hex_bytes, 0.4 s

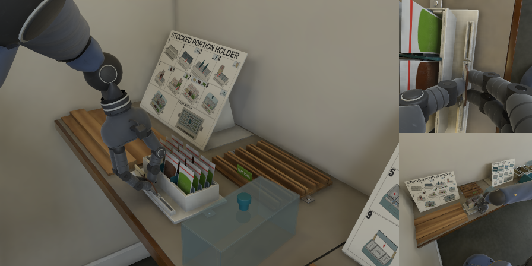R -125 474 745, 27 96 1, -79 23 -57, 0, tips 0 -10 176, 15 11 178, -15 11 178. Base. Camera 518, 0 44 90, 100 1 0

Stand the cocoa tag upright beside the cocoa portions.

8137BA8448046D8849FFE8007FA80C800810803800800800800800800
